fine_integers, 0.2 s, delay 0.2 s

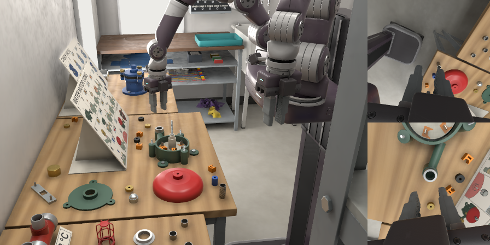R 468 -147 993, 1 0 -100, 86 50 1, 34. L 205 356 1160, 1 -1 -100, 97 24 1, 23. Base. Camera 520 1151 1545, -10 -90 -43, -99 12 -1
46843,-14683,99268,15648,27177,51,3375,20527,35553,116023,19241,24638,45,2314,0,0,0

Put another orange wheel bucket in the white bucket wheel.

52308,-10072,95381,6135,30688,53,3375,20538,35624,116045,19268,24670,40,2314,9,0,0
